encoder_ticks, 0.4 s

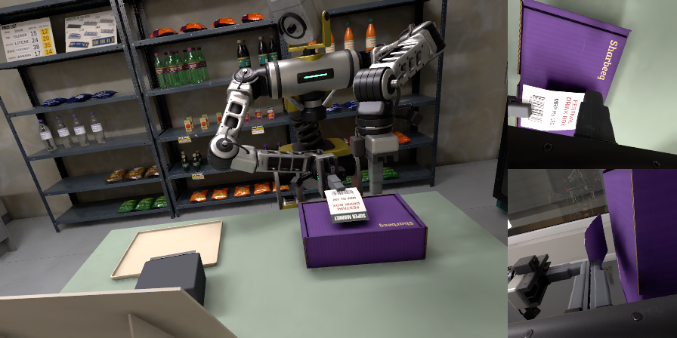R joints 57 22 -109 111 -40 -97 15, 461 -33 121, 100 5 2, 2 0 -100, 0. L joints 102 1 -114 53 114 -78 -46, 556 16 162, 3 0 -100, 100 -5 3, 0. Torso joints 458. Base. Camera 1125 -210 457, -93 -3 -35, 2 99 -15
2698,2303,812,3314,1588,948,2213,0,3214,2063,746,2655,3340,1162,1526,0,458,0,0,2048

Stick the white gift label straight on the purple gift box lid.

2690,2300,809,3298,1585,956,2220,0,3208,2053,747,2645,3338,1162,1528,0,457,0,0,2048
